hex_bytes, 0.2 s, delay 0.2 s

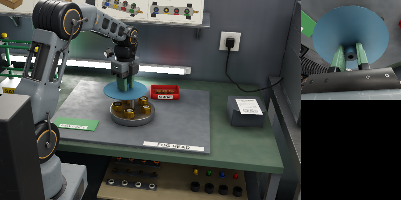R -77 564 1183, 0 100 1, 61 -1 79, 25. Base. Camera 698, 1 47 88, 100 -3 0

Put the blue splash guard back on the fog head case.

7F380B807800800800CB0800800800
